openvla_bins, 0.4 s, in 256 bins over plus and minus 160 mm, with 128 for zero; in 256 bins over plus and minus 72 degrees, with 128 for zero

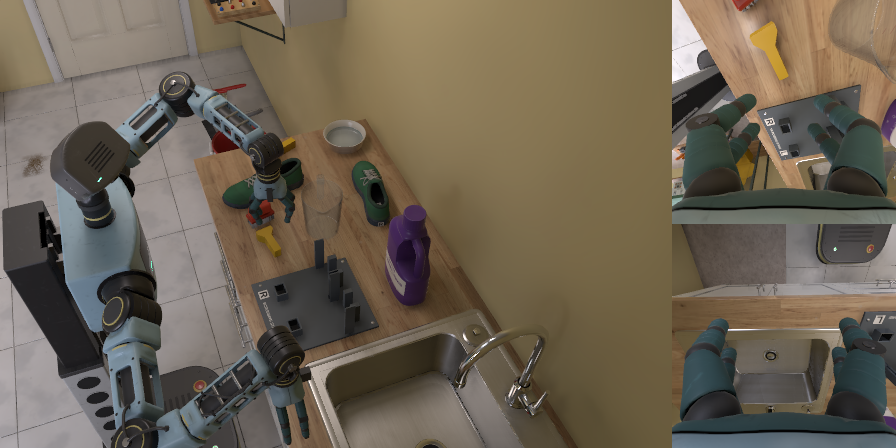R -101 373 1287, -1 67 74, -35 -70 62, 112, tips 19 -66 131, 19 66 131, -19 66 131, -19 -66 131. L -168 -25 1688, 1 71 71, 100 -6 5, 59, tips 19 39 131, 19 -36 131, -19 -36 131, -19 36 131. Base. Camera 2325, 1 -67 -74

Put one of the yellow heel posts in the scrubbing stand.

128 128 128 128 128 128 255 128 128 128 128 128 128 128 128 128 128 128 128 115 142 180 127 103 102 149 128 128 128 128 128 128 128 128 128 128 128 128 128 128 128
